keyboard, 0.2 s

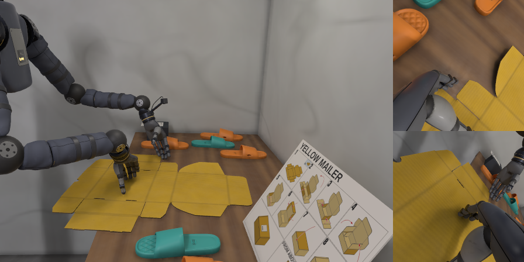R -232 513 1076, 16 99 3, -10 -2 100, 96, tips 16 -11 122, 21 101 125, 4 106 125, -13 107 122, -28 104 102. L -133 467 1325, 16 57 -80, -48 -67 -57, 96, tips 15 12 123, 21 -105 125, 4 -107 125, -11 -106 122, -28 -104 102. Base. Camera 529, 1 28 96, 100 -4 0

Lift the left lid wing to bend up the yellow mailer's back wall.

R> x12 L> a14 f1 w3 q2
